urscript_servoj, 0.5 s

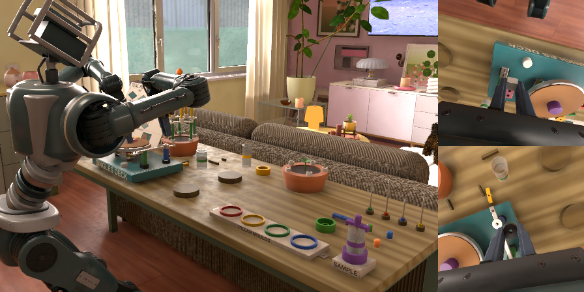R joints 104 14 -91 98 -90 91 93, 450 3 173, 24 -4 -97, -16 -99 0, 23. L joints 114 27 -96 133 -84 83 -75, 312 57 160, 25 -1 -97, 1 100 -1, 17. Torso joints 279. Base. Camera -528 -1317 562, 66 70 -26, 73 -69 0
servoj([1.8112, 0.2452, -1.5860, 1.7029, -1.5791, 1.5944, 1.6176]) # right
rq_move(201) # right
servoj([1.9937, 0.4697, -1.6686, 2.3234, -1.4731, 1.4407, -1.3114]) # left
rq_move(215) # left
set_torso([0.279])
set_base([0.000, 0.000, 0.0000])

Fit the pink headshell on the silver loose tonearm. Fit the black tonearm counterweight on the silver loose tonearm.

servoj([1.7541, 0.1165, -1.6246, 1.4518, -1.6322, 1.5417, 1.4992]) # right
rq_move(219) # right
servoj([1.9567, 0.3768, -1.7077, 2.3202, -1.5381, 1.4224, -1.2178]) # left
rq_move(234) # left
set_base([0.000, 0.000, -0.0001])
